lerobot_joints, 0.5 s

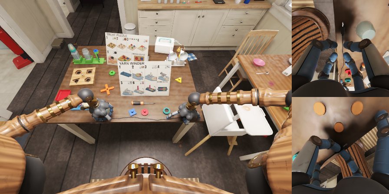R joints 57 76 -134 108 58 -56 -113, 502 -295 15, 0 -1 -100, -100 0 0, 6, tips 0 -13 163, 121 0 175, 0 12 163, -124 0 173. L joints 79 62 -119 116 -122 73 92, 489 285 76, 0 -17 -99, 70 70 -12, 32, tips 0 26 179, 25 0 179, 0 -26 179, -26 0 179. Torso joints 587. Base. Head 0 57. Camera 106 0 937, 54 0 -84, 0 -100 0
{"right_j1.pos": 56.9, "right_j2.pos": 76.2, "right_j3.pos": -133.9, "right_j4.pos": 108.5, "right_j5.pos": 57.6, "right_j6.pos": -56.0, "right_j7.pos": -112.5, "right_grip.pos": 3, "right_thumb_x.pos": 0.0, "right_thumb_y.pos": -13.4, "right_thumb_z.pos": 162.8, "right_index_x.pos": 120.8, "right_index_y.pos": 0.0, "right_index_z.pos": 174.9, "right_middle_x.pos": 0.0, "right_middle_y.pos": 12.2, "right_middle_z.pos": 162.7, "right_ring_x.pos": -123.6, "right_ring_y.pos": 0.0, "right_ring_z.pos": 172.6, "left_j1.pos": 78.6, "left_j2.pos": 61.5, "left_j3.pos": -118.7, "left_j4.pos": 115.6, "left_j5.pos": -121.8, "left_j6.pos": 72.6, "left_j7.pos": 91.5, "left_grip.pos": 17, "left_thumb_x.pos": 0.0, "left_thumb_y.pos": 26.1, "left_thumb_z.pos": 179.3, "left_index_x.pos": 25.4, "left_index_y.pos": 0.3, "left_index_z.pos": 179.0, "left_middle_x.pos": -0.1, "left_middle_y.pos": -25.7, "left_middle_z.pos": 179.1, "left_ring_x.pos": -25.5, "left_ring_y.pos": 0.0, "left_ring_z.pos": 178.8, "t1.pos": 586.7, "forward.pos": 0.0, "left.pos": 0.0, "turn_left.pos": 0.0, "pan.pos": 0.0, "tilt.pos": 57.2}

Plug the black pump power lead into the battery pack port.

{"right_j1.pos": 57.1, "right_j2.pos": 82.7, "right_j3.pos": -128.5, "right_j4.pos": 118.0, "right_j5.pos": 62.5, "right_j6.pos": -61.1, "right_j7.pos": -109.2, "right_grip.pos": 0, "right_thumb_x.pos": 0.0, "right_thumb_y.pos": -9.3, "right_thumb_z.pos": 160.0, "right_index_x.pos": 116.5, "right_index_y.pos": 0.0, "right_index_z.pos": 176.8, "right_middle_x.pos": 0.0, "right_middle_y.pos": 6.7, "right_middle_z.pos": 159.3, "right_ring_x.pos": -116.0, "right_ring_y.pos": 0.0, "right_ring_z.pos": 176.4, "left_j1.pos": 78.4, "left_j2.pos": 61.5, "left_j3.pos": -118.6, "left_j4.pos": 115.2, "left_j5.pos": -121.7, "left_j6.pos": 72.5, "left_j7.pos": 91.4, "left_grip.pos": 17, "left_thumb_x.pos": 0.0, "left_thumb_y.pos": 26.4, "left_thumb_z.pos": 179.0, "left_index_x.pos": 25.5, "left_index_y.pos": 0.3, "left_index_z.pos": 179.0, "left_middle_x.pos": -0.1, "left_middle_y.pos": -25.9, "left_middle_z.pos": 179.1, "left_ring_x.pos": -25.7, "left_ring_y.pos": -0.1, "left_ring_z.pos": 178.8, "t1.pos": 586.9, "forward.pos": 0.0, "left.pos": -0.1, "turn_left.pos": 0.0, "pan.pos": -0.1, "tilt.pos": 57.3}
